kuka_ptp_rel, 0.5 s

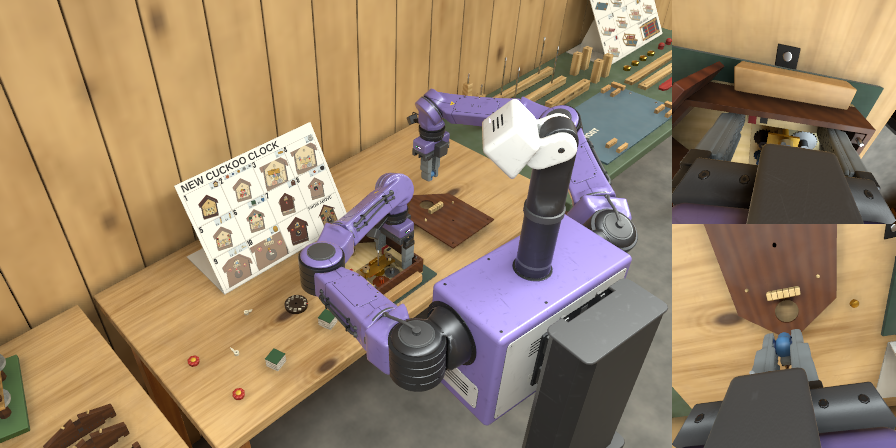R joints 113 32 55 63 88 97 -13, 629 -275 973, -1 0 -100, -11 99 0, 18. L joints 87 7 87 76 -59 -104 18, 506 -51 886, 0 0 -100, -99 -12 0, 85. Torso joints 723. Base. Camera -460 726 2031, 65 -41 -64, -57 -82 -5

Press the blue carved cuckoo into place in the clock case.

R: PTP_REL {A1 0.13, A2 -0.11, A3 0.06, A4 0.17, A5 -0.01, A6 0.07, A7 0.24}
R: GRIP(0.3)
L: PTP_REL {A1 5.41, A2 0.27, A3 2.46, A4 0.69, A5 7.31, A6 -5.97, A7 3.14}
SET_torso({t1 -1.3})
